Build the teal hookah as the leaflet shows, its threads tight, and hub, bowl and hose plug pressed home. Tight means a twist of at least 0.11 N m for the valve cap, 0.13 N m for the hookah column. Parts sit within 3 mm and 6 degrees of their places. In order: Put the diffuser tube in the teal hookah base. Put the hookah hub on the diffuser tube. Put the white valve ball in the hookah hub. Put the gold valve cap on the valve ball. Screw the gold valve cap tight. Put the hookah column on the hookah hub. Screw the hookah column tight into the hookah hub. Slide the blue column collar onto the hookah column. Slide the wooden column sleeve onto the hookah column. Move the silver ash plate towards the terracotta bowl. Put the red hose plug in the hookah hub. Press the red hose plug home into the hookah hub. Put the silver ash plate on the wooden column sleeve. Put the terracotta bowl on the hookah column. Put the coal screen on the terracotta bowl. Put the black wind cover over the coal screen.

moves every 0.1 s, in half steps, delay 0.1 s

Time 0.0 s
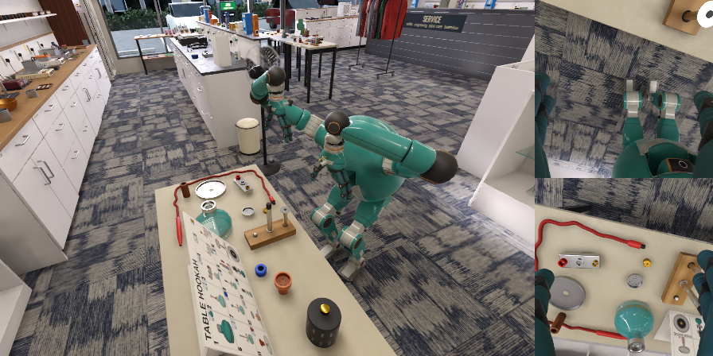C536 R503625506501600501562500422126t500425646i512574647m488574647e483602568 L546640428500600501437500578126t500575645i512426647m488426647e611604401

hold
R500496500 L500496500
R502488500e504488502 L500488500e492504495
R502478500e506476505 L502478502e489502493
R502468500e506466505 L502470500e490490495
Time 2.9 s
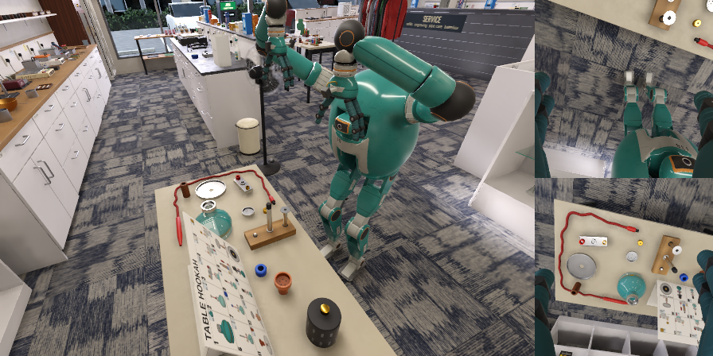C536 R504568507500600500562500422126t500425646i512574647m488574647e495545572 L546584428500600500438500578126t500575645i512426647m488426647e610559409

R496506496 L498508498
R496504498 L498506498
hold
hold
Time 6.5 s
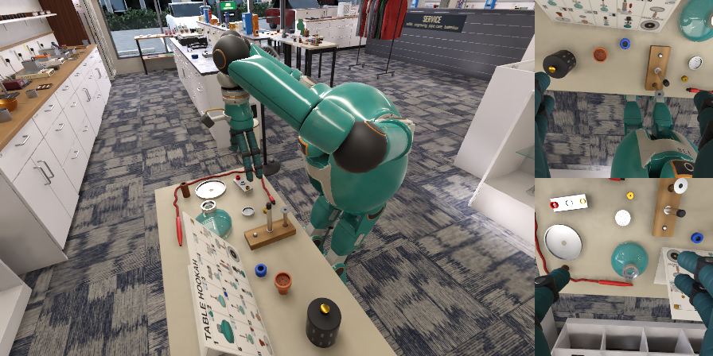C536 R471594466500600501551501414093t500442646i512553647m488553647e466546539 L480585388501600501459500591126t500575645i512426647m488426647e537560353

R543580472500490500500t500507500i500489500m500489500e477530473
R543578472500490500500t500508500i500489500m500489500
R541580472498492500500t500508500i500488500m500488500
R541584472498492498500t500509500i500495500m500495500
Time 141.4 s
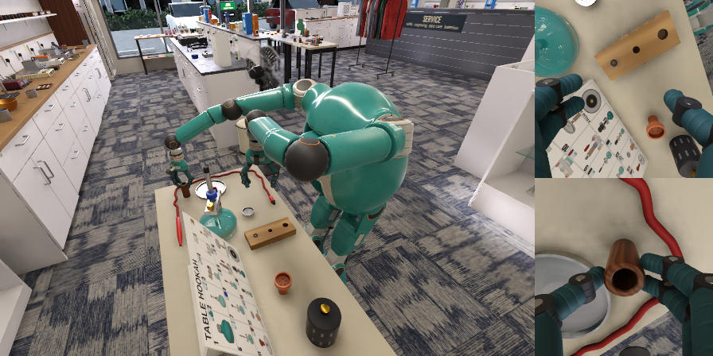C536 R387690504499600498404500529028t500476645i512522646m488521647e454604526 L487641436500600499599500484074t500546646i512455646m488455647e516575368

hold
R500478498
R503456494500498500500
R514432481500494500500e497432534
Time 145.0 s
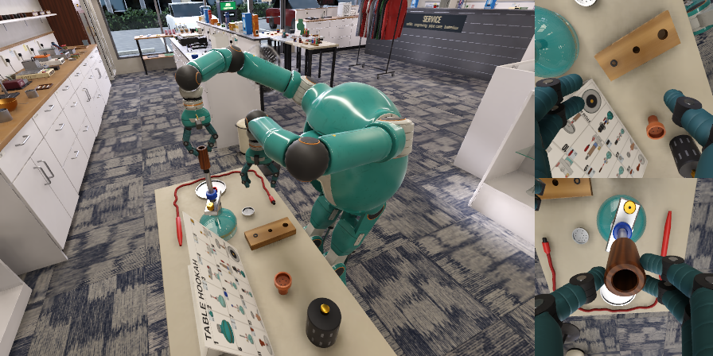C536 R438610444499600498408499460028t500477645i512522646m488521647e461551516 L487641436500600500599500484074t500546646i512455646m488455647e516575369

R498542500
R500558500
R500570500e490522499
R498576500
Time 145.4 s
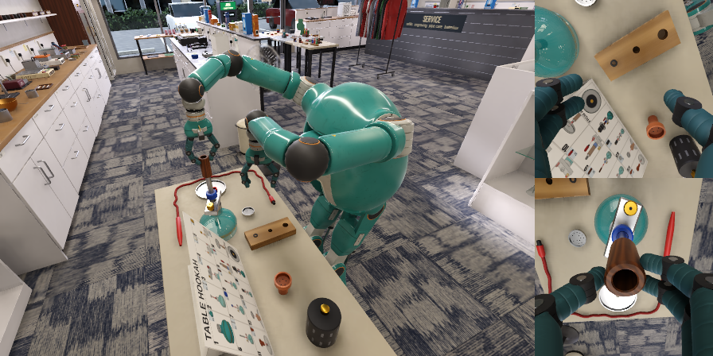C536 R438621444499600499408499461028t500477645i512522646m488521647e459556517 L487641436500600499599500484074t500546646i512455646m488455647e516575368

R500572500
R500560500
R498544500
R500530500
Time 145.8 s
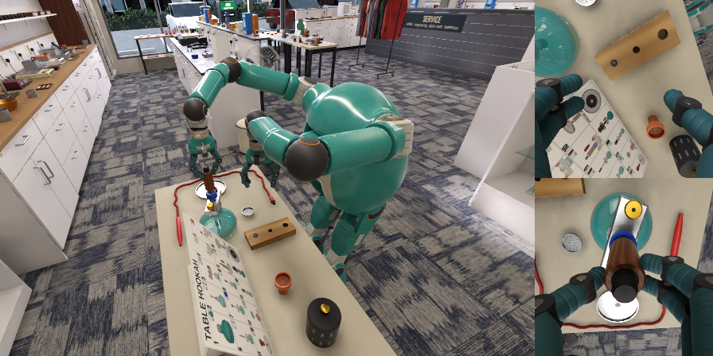C536 R438634444499600498408499461028t500477645i512522646m488521647e457562516 L487641436500600499599500484074t500546646i512455646m488455647e516575368

R500524500
hold
hold
hold
Rt500504499i500498500m500496499
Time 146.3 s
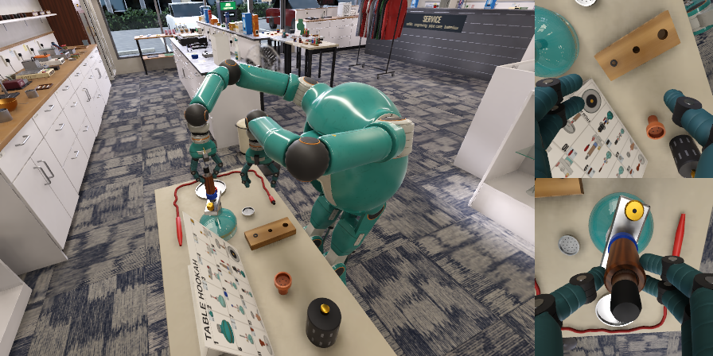C536 R438637444499600498408498461027t500477645i512522646m488521647e457563516 L487641436500600499599500484074t500546646i512455646m488455647e516575368

Rt500500501i500500501m500500501
Rt500498500i500502500m500502500
Rt500497500i500503500m500503500
R500502500t500497499i500504499m500504499
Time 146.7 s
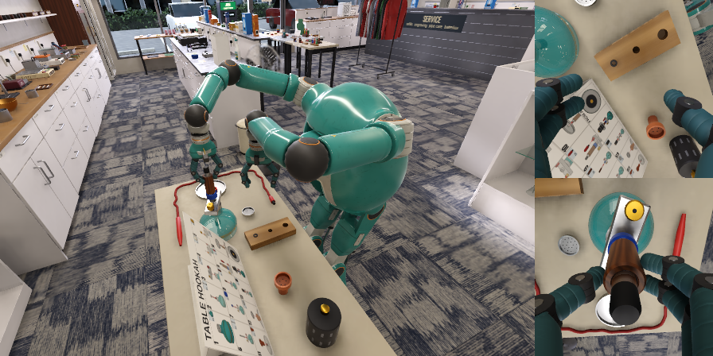C536 R438637444499600498408498461032t500474646i512524646m488522647e457563516 L487641436500600500599500484074t500546646i512455646m488455647e516575368

Rt500493500i500508500m500510500
Ri500506500
hold
Ri500502500m500502499
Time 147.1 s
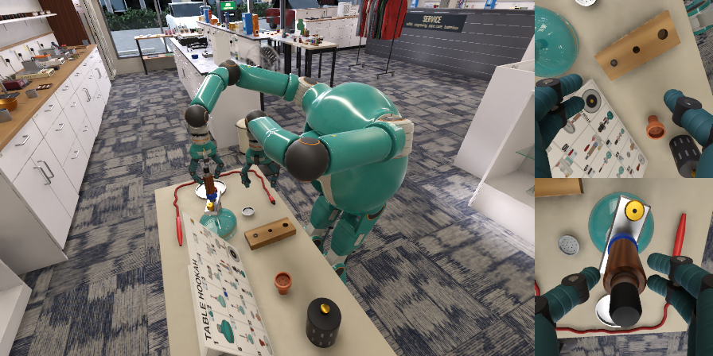C536 R438638444499600498408498461045t500468646i512530646m488531647e457563516 L487641436500600499599500484074t500546646i512455646m488455647e516575368

hold
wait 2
R500480500 L493492485500494500500
R500458500 L485482466500490500500
R500440500 L476472443500484500500
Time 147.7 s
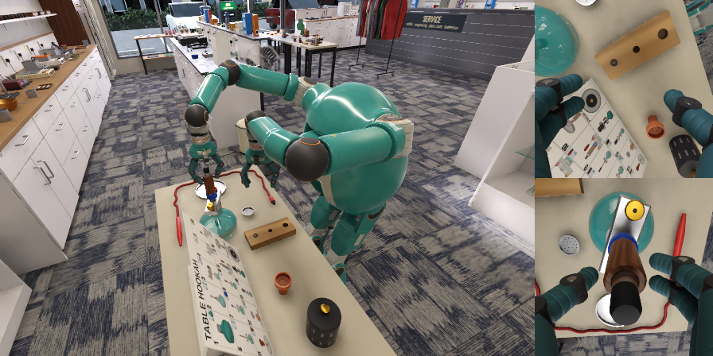C536 R438635444499600498408498461046t500468646i512531646m488531646e457561516 L486639434500600499599500487074t500546646i512455646m488455647e518574366

R500436502e512466501 L469468427500480500500
R497448508 L466468420500478500500
R492468515502496500500 L466470424500478500500
R482500536502490498500 L472476439500482500500
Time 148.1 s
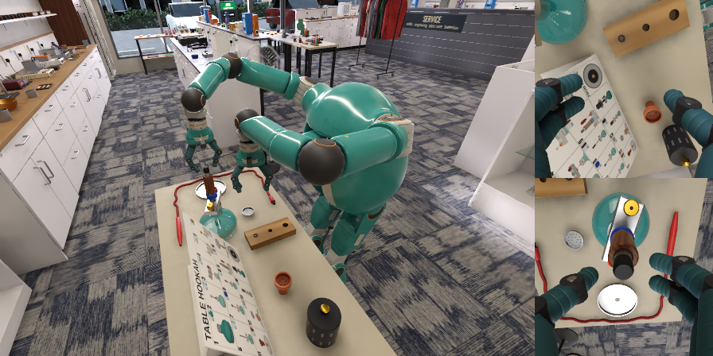C536 R437623445499600498408498460046t500468646i512531646m488531646e459556518 L480633419500600500600500501074t500546646i512455646m488455647e525572359

R474526558500486498500 L480482456500486500500
R468552575500484500500 L490492477
R466560581500480502500 L497498494
R468568581502478500500e498530562
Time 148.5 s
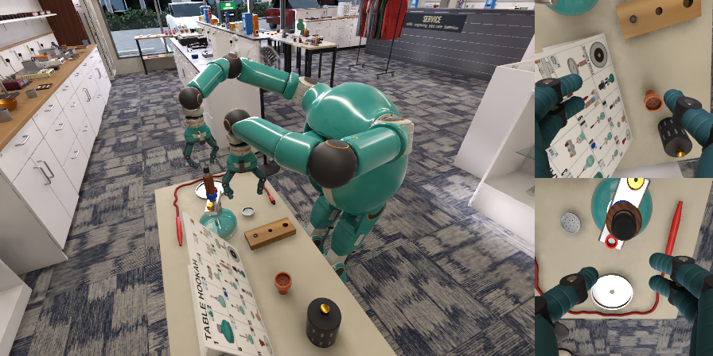C536 R432630458499600499413499451046t500468646i512531646m488531646e458562530 L476630411500600500600500509074t500546646i512455646m488455647e527571357

R472568580502478500500e500528556
R474570580500478500500e502528555
R474570580500476500500
R476572580502474500500
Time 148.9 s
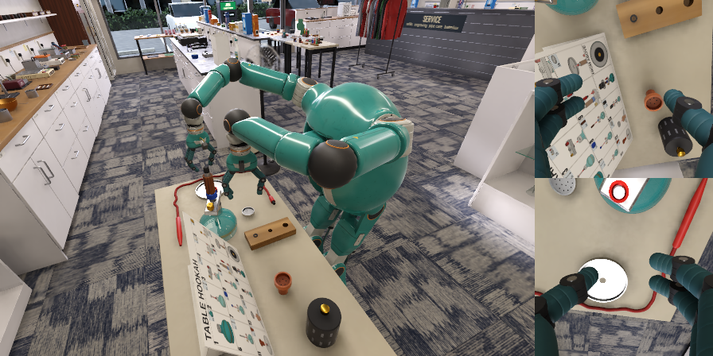C536 R425645475500600499423499437046t500468646i512531646m488531646e458568542 L476630411500600500600500509074t500546646i512455646m488455647e527571357

R476574578502474500500
R478574578500474500500 L500500500
R480574578500474500500
R482576579502472500500e509528533
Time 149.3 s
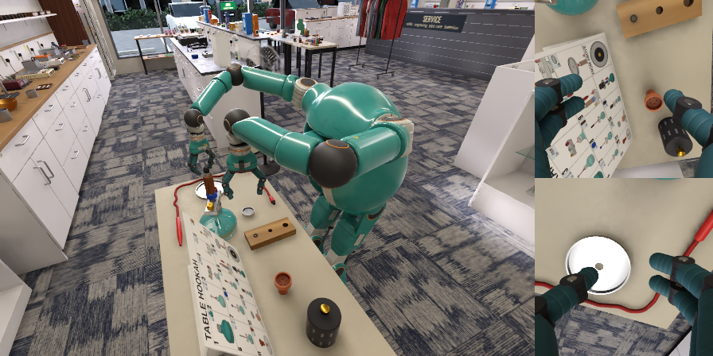C536 R420660492500600499436499423046t500468646i512531646m488531646e459576552 L476630411500600500600500509074t500546646i512455646m488455647e527571357

R484576577502470500500e507526527
R487574573502470500500
R489572567500470500500
R493558552500476502500
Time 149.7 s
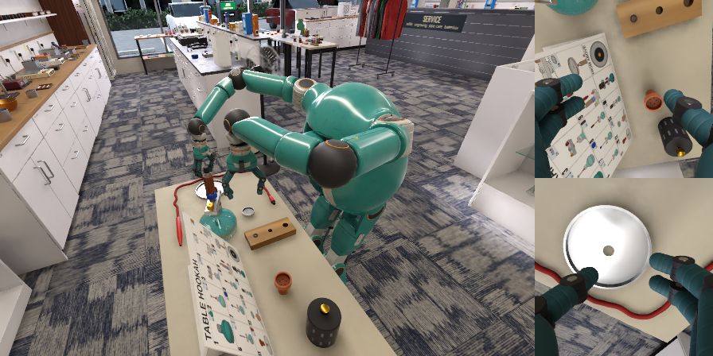C536 R417677508501600500455500411046t500468646i512531646m488531646e461582557 L476630411500600500600500509074t500546646i512455646m488455647e527571357

R497544534500482502500
R498524516502490500500
hold
R500500498500500500500
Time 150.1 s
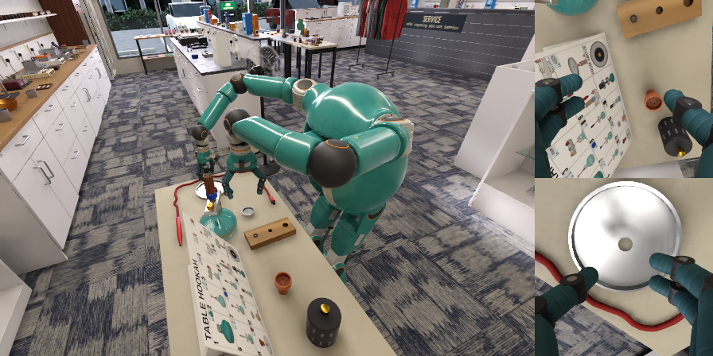C536 R416684515500600500465500406046t500468646i512531646m488531646e461585558 L476630411500600500600500509074t500546646i512455646m488455647e527571357

hold
Rt500499500i500501500m500501500
Rt500489502i500512502m500511502
Rt500465499i500535500m500535500
Rt500444489i500552493m500552493
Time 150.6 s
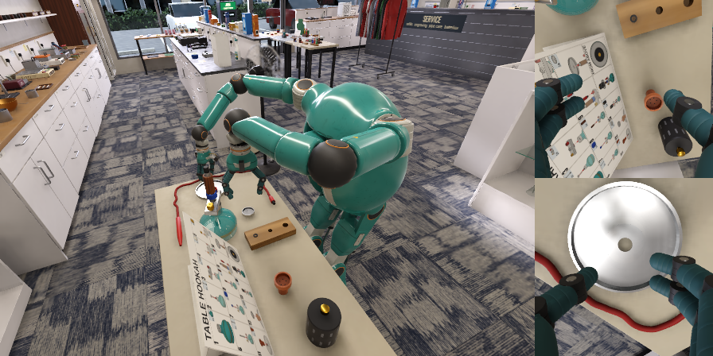C536 R416684515500600500465500406058t500462647i512537647m488537647e461585558 L476630411500600500600500509074t500546646i512455646m488455647e527571357

Rt500443480i500559481m500559481
Rm500541481
Rt500481487i500523486m500523486
Rt500493494
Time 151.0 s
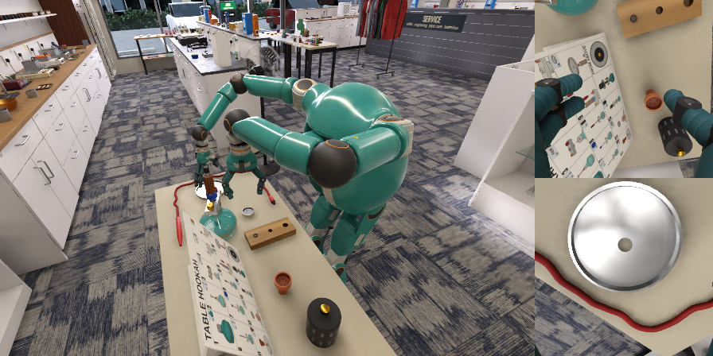C536 R416684515500600500465500406126t500403631i512598633m488597633e461585558 L476630411500600500600500509074t500546646i512455646m488455647e527571357

Rt500496495
hold
R500502500t500504503i500495503m500495503
R500520500t500505504m500494504
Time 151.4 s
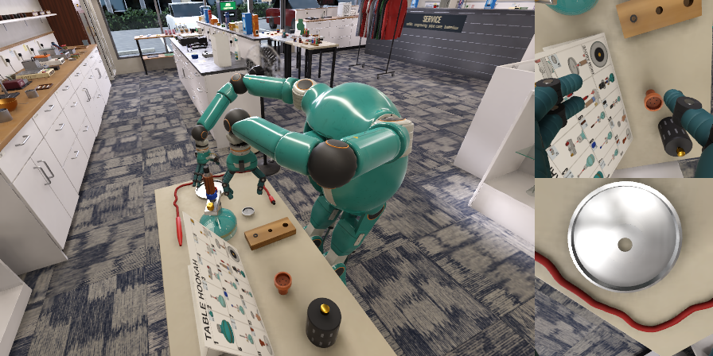C536 R416684515500600500465500406126t500398626i512602629m488603629e461585558 L476630411500600500600500509074t500546646i512455646m488455647e527571357

R500540498t500505504i500495503
R502556498t500504504i500495502m500496502
R502564496t500499499i500500499m500501499
R500560498t500504503i500496502m500497502e490532477
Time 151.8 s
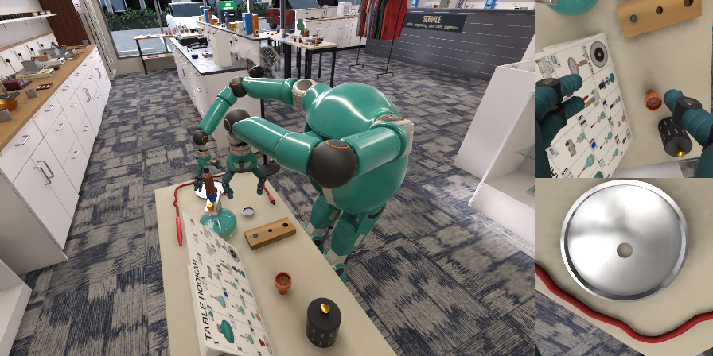C536 R417694514500600500465500406126t500404631i512595633m488596633e460592555 L476630411500600500600500509074t500546646i512455646m488455647e527571357

R500550498t500502502i500499500m500497501
R500536498t500506504i500494503m500495503
R502528500t500513508i500488507m500490506
R498514500t500499500i500502499m500500499
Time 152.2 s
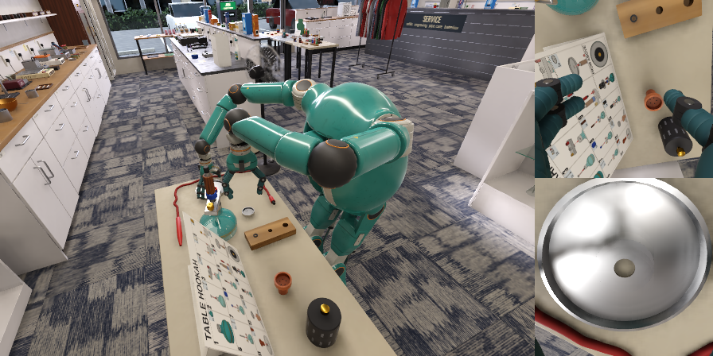C536 R417703514500600500465500406126t500407633i512590635m488593635e459597552 L476630411500600500600500509074t500546646i512455646m488455647e527571357

Rt500496498m500502499
Ri500507496
Rt500504503i500496503m500496503
Ri500495504m500496503
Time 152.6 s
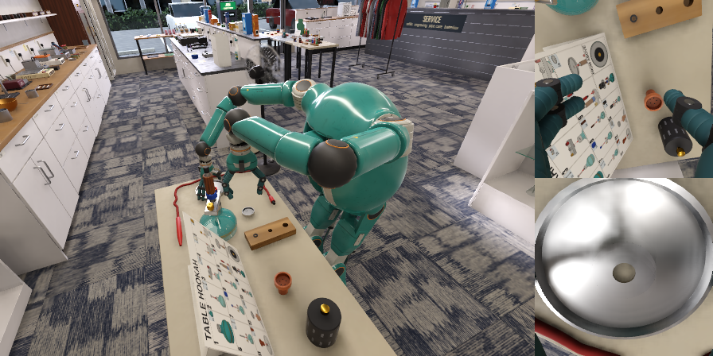C536 R417705514500600500465500406126t500406633i512593634m488593634e459597552 L476630411500600500600500509074t500546646i512455646m488455647e527571357

Ri500496503
Rt500505503i500495503m500494504
Rt500504503i500494504m500494504
Rt500504503m500494504
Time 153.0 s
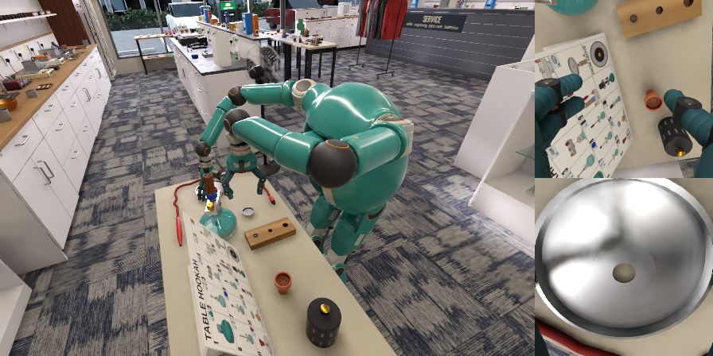C536 R417705514500600500465500406126t500413638i512586639m488587639e459597552 L476630411500600500600500509074t500546646i512455646m488455647e527571357

Rt500499500i500499501m500495503
Rt500504502i500497502
Rt500514506i500489504m500489504
Rt500526509i500481507m500482507
Rt500527509i500479507m500479507
Rt500527510i500479508m500479508
Rt500526509
hold
Rt500527509
R502498500
R502484500
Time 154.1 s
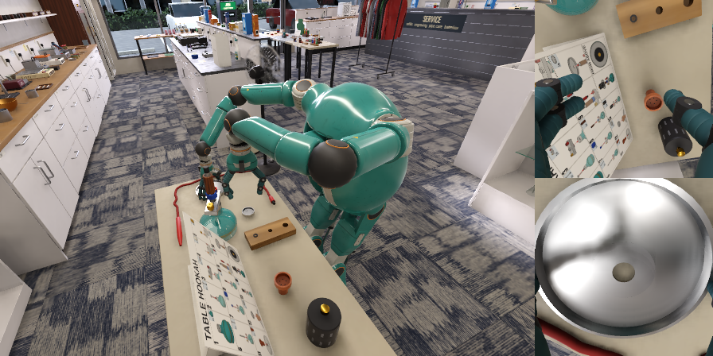C536 R417704514500600500465500406126t500417640i512583641m488583641e459597552 L476630411500600500600500509074t500546646i512455646m488455647e527571357

R506468497
R527462489500498500500
R554466479500496500500
R577472470500494500500
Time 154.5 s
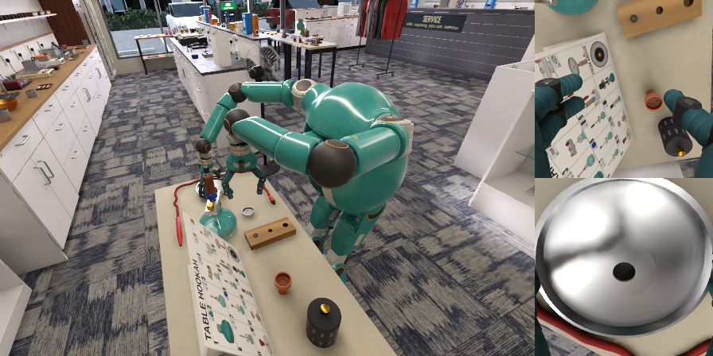C536 R421699512500600500466500406126t500417640i512583641m488583641e460591556 L476630411500600500600500509074t500546646i512455646m488455647e527571357

R590474461500494500500e507468513
R597478456500494500500e502474502
R593480453e498482496
R596484449500496498500e495494489
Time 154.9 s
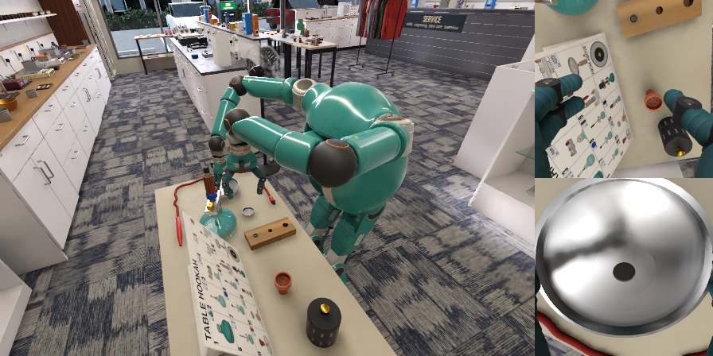C536 R440693504499600500470500405126t500417640i512583641m488583641e461586557 L476630411500600500600500509074t500546646i512455646m488455647e527571357

R594484445498494498500e492498481
R592486443498494498500e487504471
R590488443500496498500e482510460
R589488439500496500500e481516450
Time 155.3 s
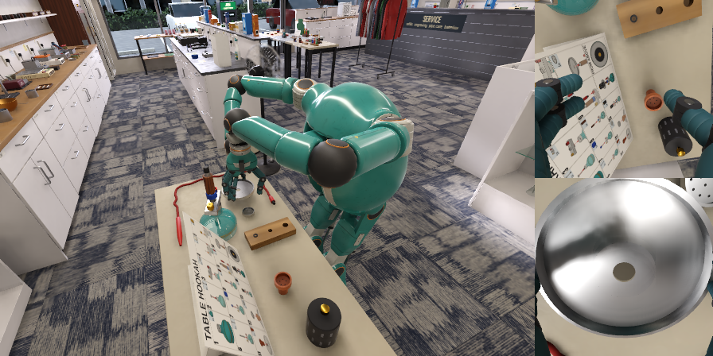C536 R460690493500600500473500404126t500417640i512583641m488583641e458587551 L476630411500600500600500509074t500546646i512455646m488455647e527571357

R587488436500496500500e480518440
R587490435500496498500e479522428
R585492432500496498500e482528418
R582492428498496500500e487528410
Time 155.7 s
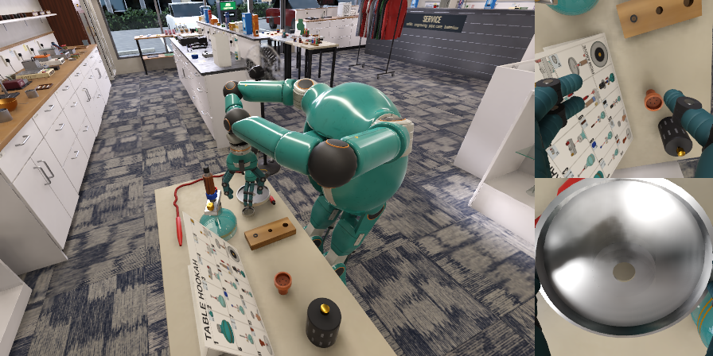C536 R479688480500600500476501403126t500417640i512583641m488583641e454592536 L476630411500600500600500509074t500546646i512455646m488455647e527571357

R580492426498496500500t500525509i500478508m500478508
R580494426500496498500
R576494423500496498500
R573496419
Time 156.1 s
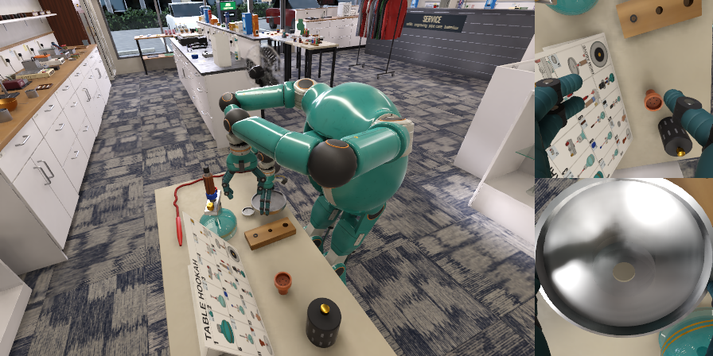C536 R496687464500600500479500402126t500416640i512583641m488583641e454598514 L476630411500600500600500509074t500546646i512455646m488455647e527571357

R571498417498496500500e523524390
R569498417e531520393
R565500414e539520397
R559502410500498500500
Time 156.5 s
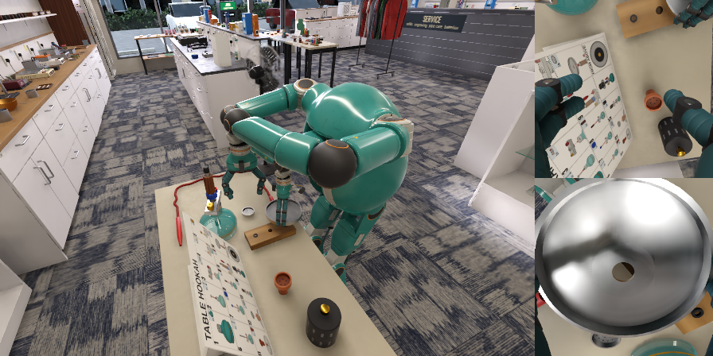C536 R511687446500600500481500402126t500416640i512583641m488582641e460603491 L476630411500600500600500509074t500546646i512455646m488455647e527571357

R556506409500496500500
R550508405
R542512404498498500500
R534518401498498500500
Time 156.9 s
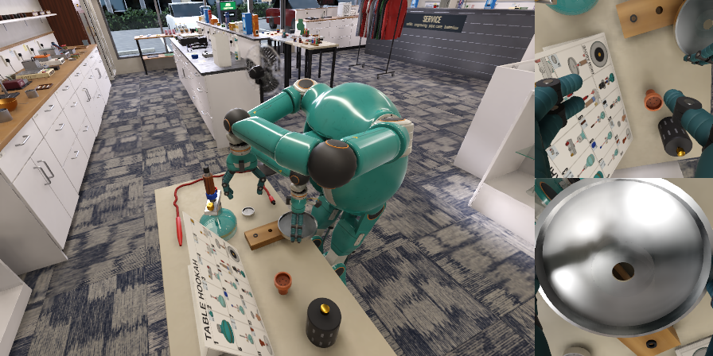C536 R523688426500600500483500401126t500416640i512583641m488582641e472608473 L476630411500600500600500509074t500546646i512455646m488455647e527571357

R522526404
R503538414498498500500
R483546430e545522470
R472542459498498500500e526516487
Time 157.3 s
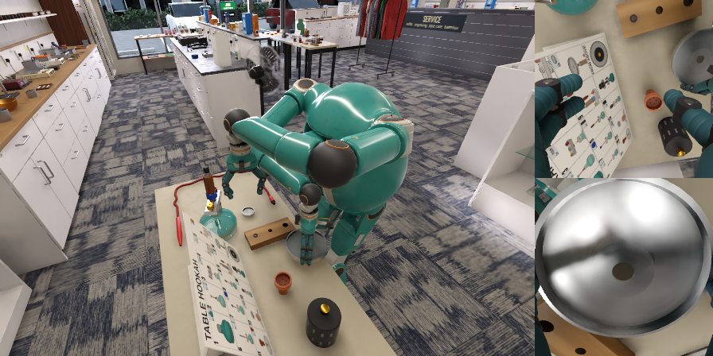C536 R526695407500600500485500401126t500416640i512583641m488582641e485614463 L476630411500600500600500509074t500546646i512455646m488455647e527571357

R471530485
R482516500
R492504501
hold
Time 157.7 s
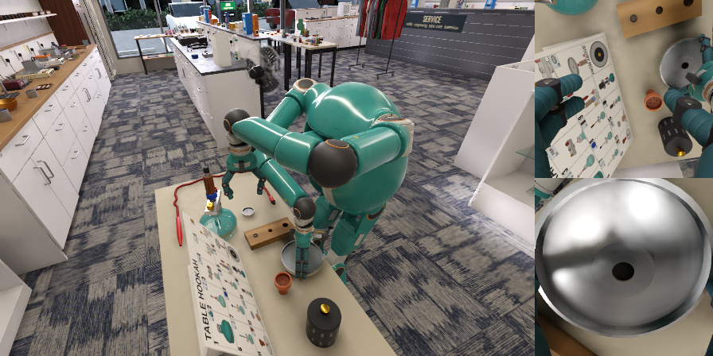C536 R522701403500600500485500401126t500416640i512583641m488582641e486615463 L476630411500600500600500509074t500546646i512455646m488455647e527571357

hold
R492500501
R484502502500500502500
R484506502
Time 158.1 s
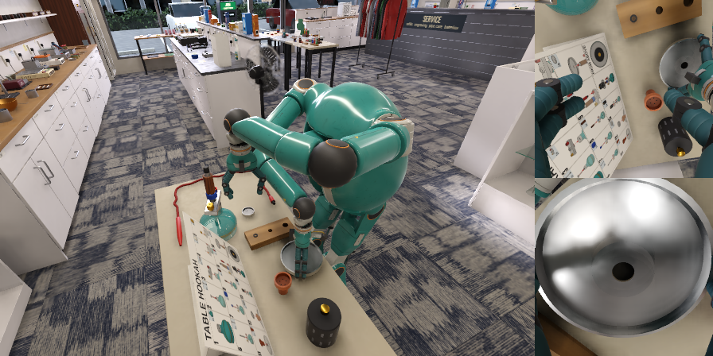C536 R521701403500600499485500401126t500416640i512583641m488582641e485615464 L476630411500600500600500509074t500546646i512455646m488455647e527571357

R492510501
R496514500502500500500
R500514500
hold
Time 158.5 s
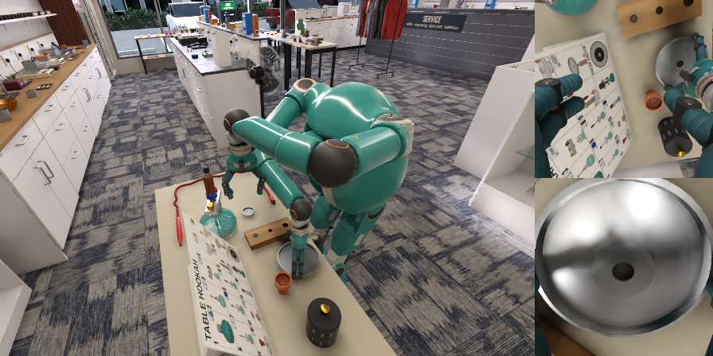C536 R519704403500600500485500401126t500416640i512583641m488582641e486617464 L476630411500600500600500509074t500546646i512455646m488455647e527571357

R500502500
R500502500
hold
Rt500520508i500484506m500485506
Rt500506503i500495502m500495502
Rt500499500i500501500m500501500
Rt500498499i500502499m500502499
Rt500498498i500503498m500503498
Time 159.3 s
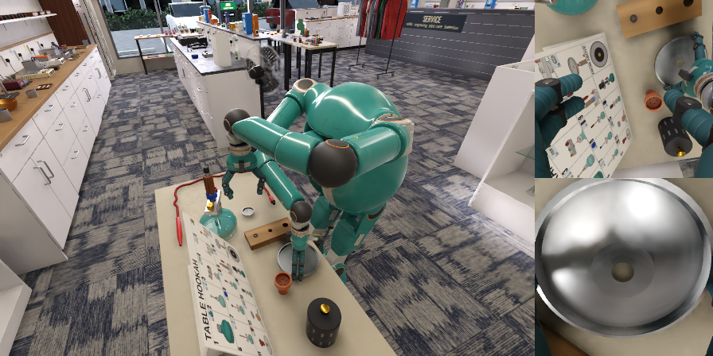C536 R519704403500600500485500401126t500413639i512585640m488584641e486617464 L476630411500600500600500509074t500546646i512455646m488455647e527571357

Rt500497497i500504497m500504497
Rt500492493i500508494m500508494
R500500500t500494495i500506495m500506495
Rt500497497i500504497
hold
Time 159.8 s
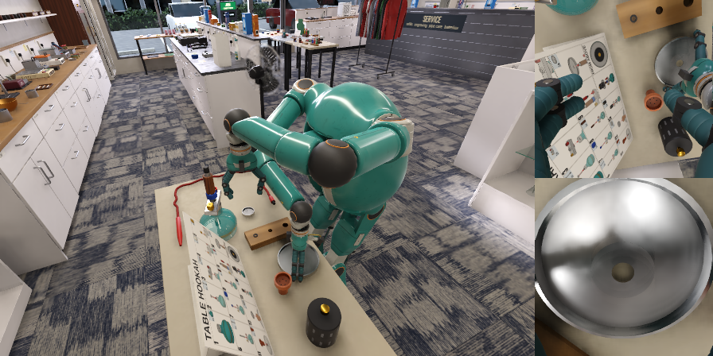C536 R519704403499600500485500401126t500407633i512591635m488591635e486617464 L476630411500600500600500509074t500546646i512455646m488455647e527571357

hold
Rt500500501
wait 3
R500486500
R500470500
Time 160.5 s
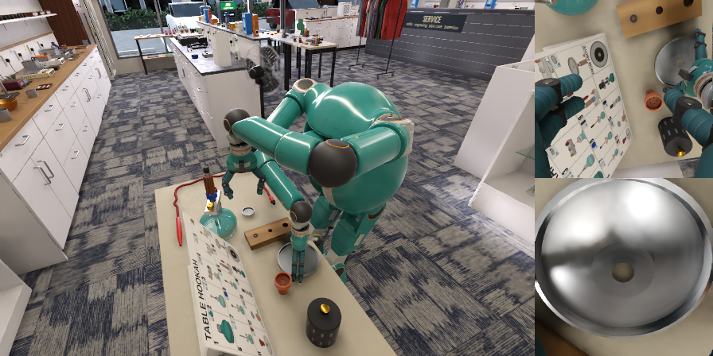C536 R519703403499600500485500401126t500407634i512592635m488591635e485617464 L476630411500600500600500509074t500546646i512455646m488455647e527571357

R500458500
R500452502t500506504i500496503m500496503
R497454512500492500500t500514509i500488508m500489508
R496464522500484500500t500513509i500488509m500489508
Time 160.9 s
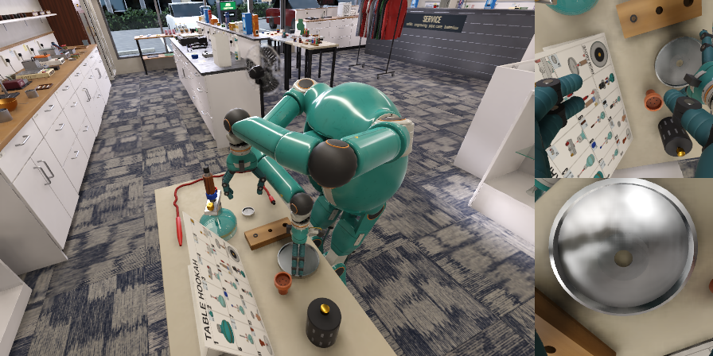C536 R519694404499600500488500401126t500412637i512589637m488588637e482611465 L476630411500600500600500509074t500546646i512455646m488455647e527571357

R490472537500478500500t500511508i500488508m500489508
R487478549500474500500t500510505i500488506m500489506e461472528
R486484555502470500500t500511503i500487504m500488505
R486488555502470500500t500511501i500488502m500488502
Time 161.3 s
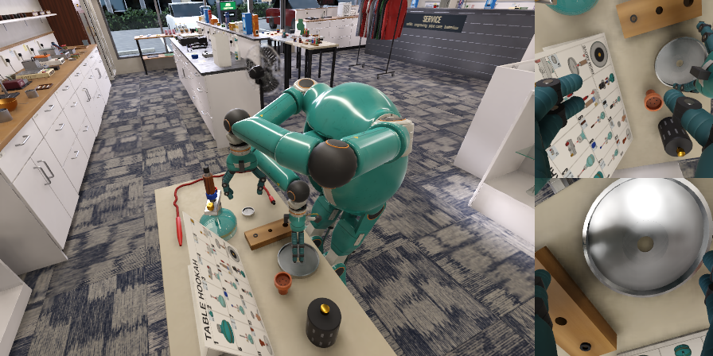C536 R516689414499600500506500400126t500427646i512573646m488575646e474606470 L476630411500600500600500509074t500546646i512455646m488455647e527571357

R486490555502472500500t500505500i500488501m500489501
R487492553500472500500i500488500m500488500
R487494551500472500500t500502500i500489500m500488500
R487494551502472500500t500508500i500489500m500489500
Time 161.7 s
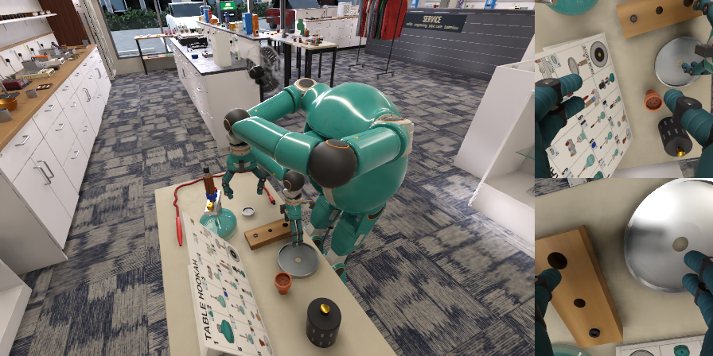C536 R513687425499600499527500404110t500432646i512559647m488560647e467603478 L476630411500600500600500509074t500546646i512455646m488455647e527571357

R487494549502470500500t500510500i500488500m500489500
R487496549502470500500t500510499i500488500m500488500
R487496547500472500500t500508499i500488500m500488500
R487496547500472500500t500508500i500488500m500488500
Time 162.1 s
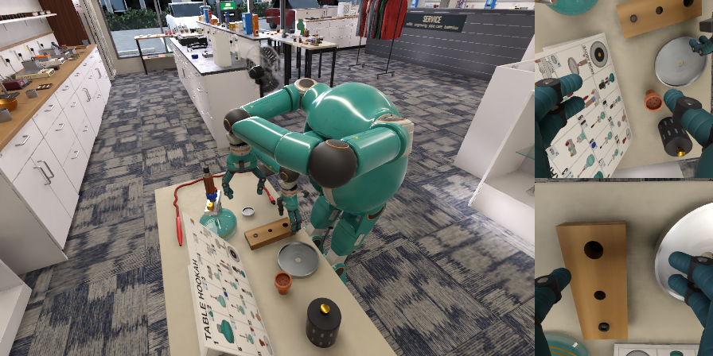C536 R511686436499600500548500412084t500444646i512545647m488546647e462600486 L476630411500600500600500509074t500546646i512455646m488455647e527571357

R487496547502472500500t500509500i500488500m500488500
R487498545502472500500t500510500i500488500m500488500e485478529
R488498543500472500500t500510500i500494500m500489500
R490498543500470500500t500510500i500495500m500495500
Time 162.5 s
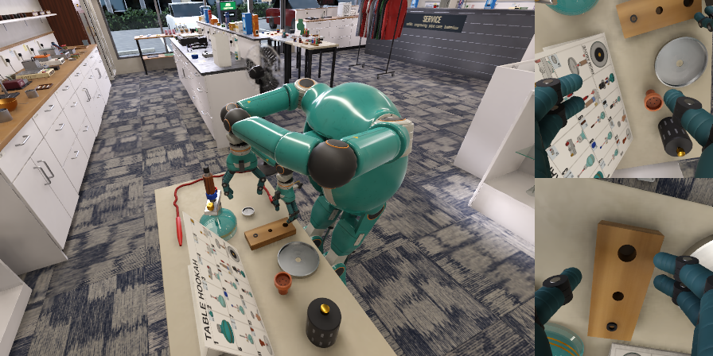C536 R508685446499600499565500424061t500455646i512532647m488533647e459596493 L476630411500600500600500509074t500546646i512455646m488455647e527571357

R490498543502470500500t500510500i500496500m500495500
R488498543502472500500t500512500
R488500541500472500500t500502500
R490500541500472500500t500510498i500490498m500491498
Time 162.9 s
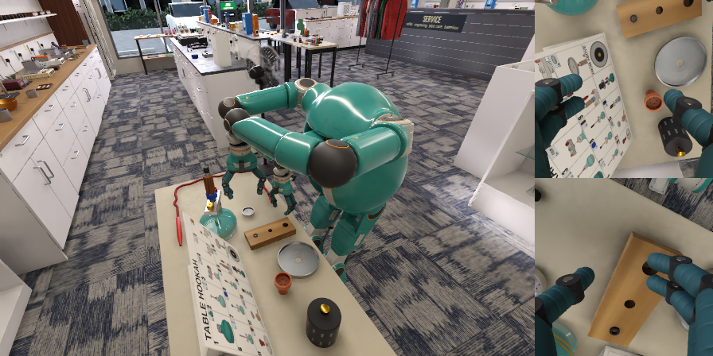C536 R505685455499600500580500440045t500466646i512529647m488528647e456593500 L476630411500600500600500509074t500546646i512455646m488455647e527571357

R490500541502472500500t500505500i500499500m500499500
R488500539502472500500t500510498i500494498m500494498
R488500539500472500500t500501501i500504501m500504501
R490500537500470500500
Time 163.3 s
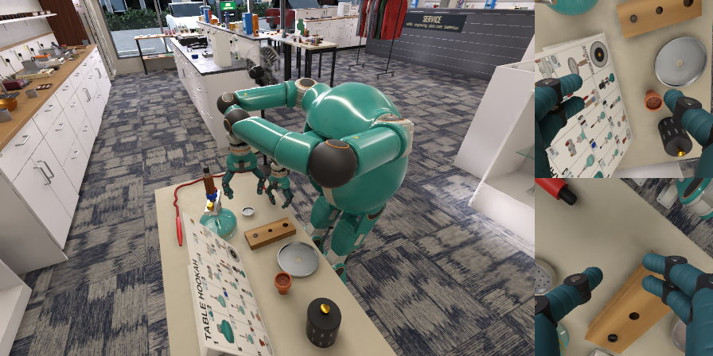C536 R503685463500600500591500458033t500473645i512524646m488524646e454590507 L476630411500600500600500509074t500546646i512455646m488455647e527571357

R490500537500470500500i500504501
R490500537500472500500m500502500
R490500537502472500500
R490500537502472500500
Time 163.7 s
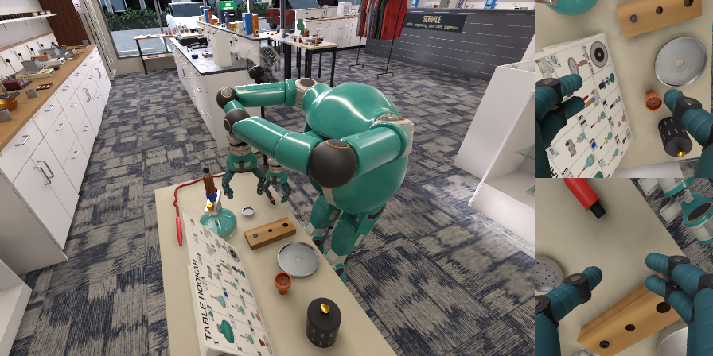C536 R501685472500600500598500479039t500471646i512528647m488528647e453586513 L476630411500600500600500509074t500546646i512455646m488455647e527571357

R490500535500472500500
R490500535500472500500
R488502535500470500500
R490502535500470500500
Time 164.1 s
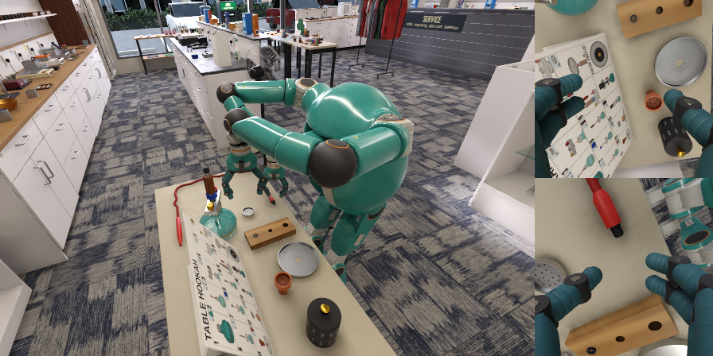C536 R498685479500600500600500501040t500471646i512528647m488528646e453583520 L476630411500600500600500509074t500546646i512455646m488455647e527571357

R491502533502472500500
R491502533502472500500
R491502531500472500500e502480520
R491500529500474500500
